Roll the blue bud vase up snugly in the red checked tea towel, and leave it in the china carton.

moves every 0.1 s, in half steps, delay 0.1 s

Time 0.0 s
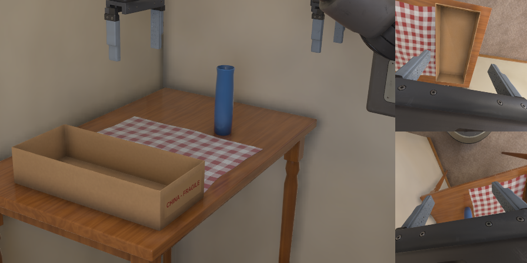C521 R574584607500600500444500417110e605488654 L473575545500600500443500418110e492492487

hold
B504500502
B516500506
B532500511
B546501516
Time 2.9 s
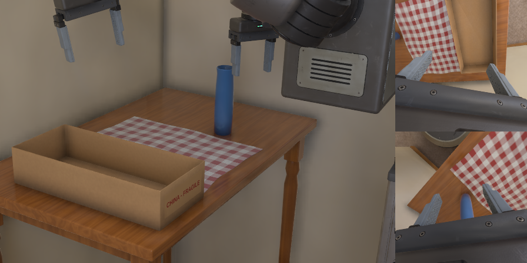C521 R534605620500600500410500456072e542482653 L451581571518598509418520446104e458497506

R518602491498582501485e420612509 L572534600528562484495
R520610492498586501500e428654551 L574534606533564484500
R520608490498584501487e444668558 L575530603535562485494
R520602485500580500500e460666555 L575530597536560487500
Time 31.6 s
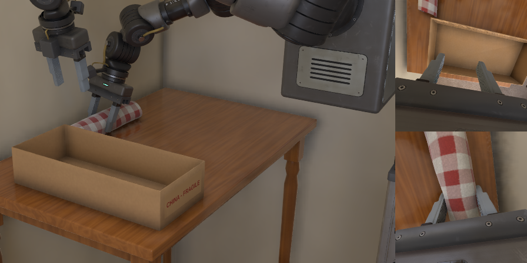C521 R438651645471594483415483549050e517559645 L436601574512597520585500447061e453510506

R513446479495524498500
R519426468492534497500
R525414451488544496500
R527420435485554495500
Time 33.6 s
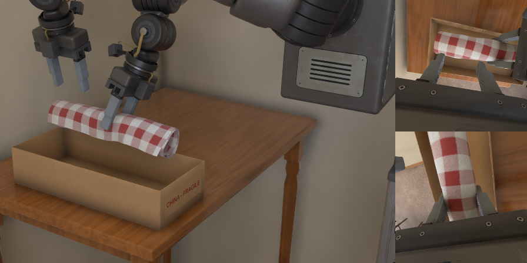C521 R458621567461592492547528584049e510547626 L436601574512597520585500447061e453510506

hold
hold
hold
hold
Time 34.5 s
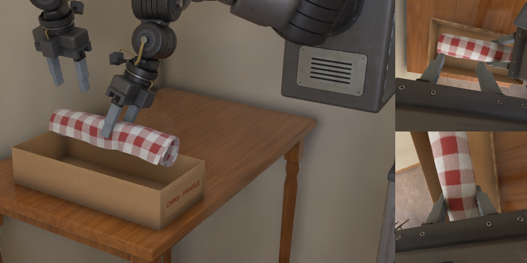C521 R458626566461592491548528583049e510549626 L436601574512597520585500447061e453510506

R500584500
R496574491
R491560484
R488542477
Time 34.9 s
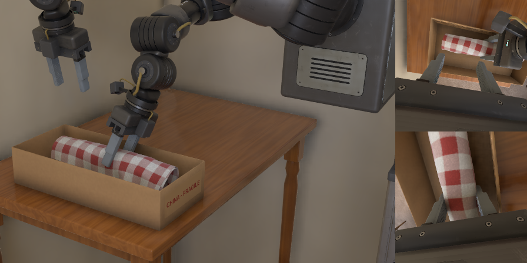C521 R458643566461592491548528583049e512560624 L436601574512597520585500447061e453510506

R487526473
R488512477
R491510482
R494510490
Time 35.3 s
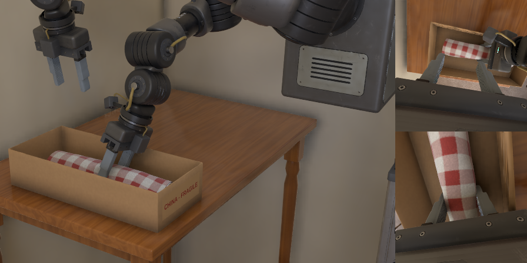C521 R456649562463592492548527584049e512564617 L437601574512597520585500447061e453510506

hold
hold
hold
R497508497498502505510
R497508497498502505508
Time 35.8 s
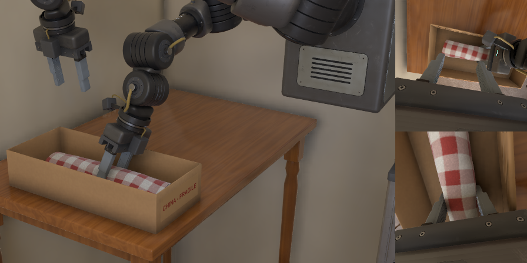C521 R455649561463593492548526584049e512564615 L437601574512597520585500447061e453510506

hold
hold
hold
hold
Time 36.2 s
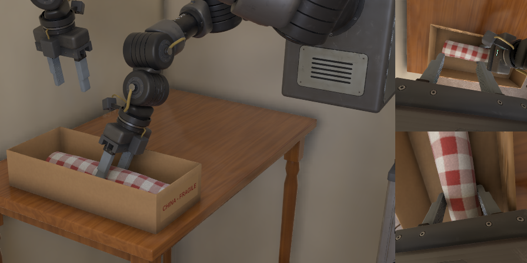C521 R455649561463593492548526584057e512564615 L437601574512597520585500447061e453510506

R497506497498502505514
R499498498
R501486497498502505517
R506464500
R511440500
R512414502
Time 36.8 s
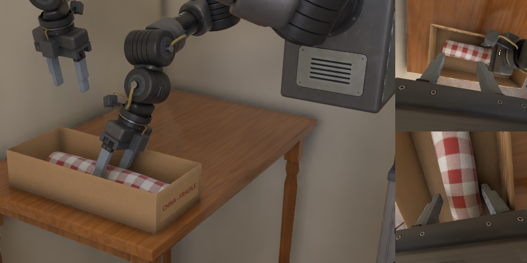C521 R456646561462592492548527583074e511563617 L436601574512597520585500447061e453510506

R510402502
R505396502
R503398501e493428509
R503420501e495436504
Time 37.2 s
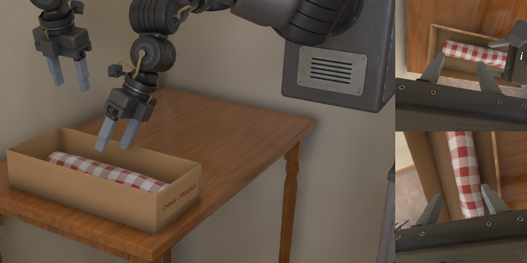C521 R457628561460591492548528583074e510552621 L436601574512597520585500447061e453510506

R503446501e496450502
Re497472499
R500492500
hold
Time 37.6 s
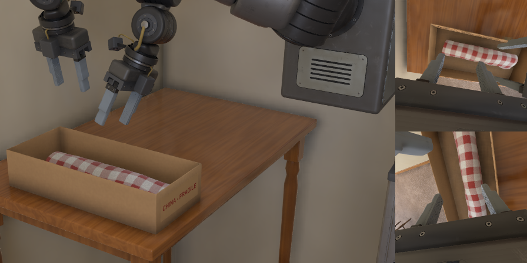C521 R458616561461592492548528583074e509541621 L436601574512597520585500447061e453510506

hold
hold
hold
hold
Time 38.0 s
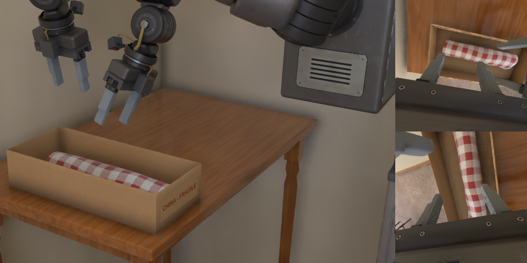C521 R458616561461592492548528583074e509541621 L436601574512597520585500447061e453510506

hold
hold
hold
hold
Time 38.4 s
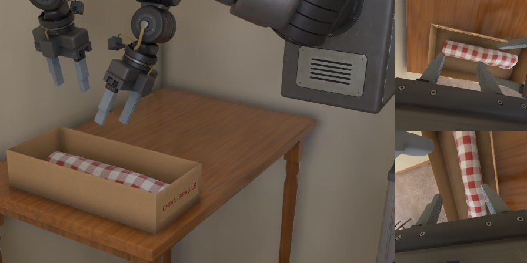C521 R458616561461592492548528583074e509541621 L436601574512597520585500447061e453510506

hold
hold
hold
hold
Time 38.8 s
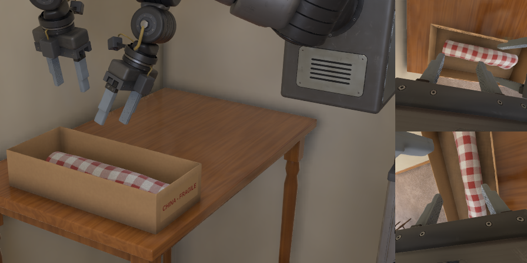C521 R458616561461592492548528583074e509541621 L436601574512597520585500447061e453510506

done
